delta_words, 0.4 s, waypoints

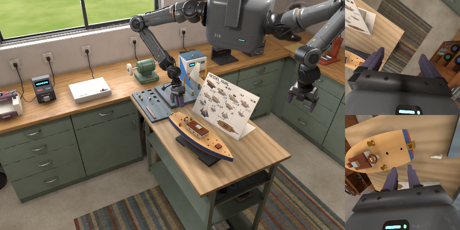R 54 1057 1486, 19 91 -36, -46 41 79, 29. L 606 778 1103, 20 94 28, 77 3 -64, 94. Base. Camera 1237, 0 61 79, 100 0 0

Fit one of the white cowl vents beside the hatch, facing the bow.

R left 14 down 28 away 40 tipnear 10 ccw 23 tipleft 9 L tipaway 0 B500500500
